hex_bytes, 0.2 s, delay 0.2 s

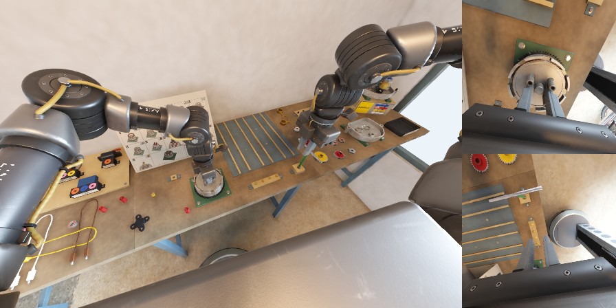R 246 396 336, 0 100 0, 37 0 -93, 18. L -95 559 320, 0 100 0, 38 0 -92, 24. Base. Head -15 51. Camera 638, 0 78 62, 100 0 0

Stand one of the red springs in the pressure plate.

800800800800800800D537A683769D802808803C8B800800800800800
